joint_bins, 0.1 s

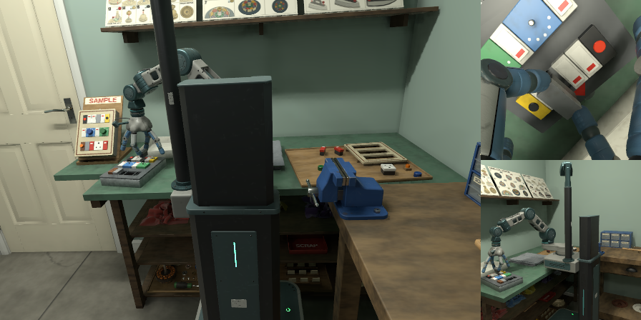R joints -7 -67 39 81 -1 56 82, 360 475 95, 1 6 -100, 99 -15 0, 38, tips 0 -27 156, 98 0 156, 0 30 157, -98 0 156. Torso joints 579. Base. Camera -894 -99 539, 92 10 -37, 8 -100 -6

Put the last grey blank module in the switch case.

128 128 128 128 128 128 128 37 128 128 128 128 128 128 128 128 128 128 128 128 128 128 128 128
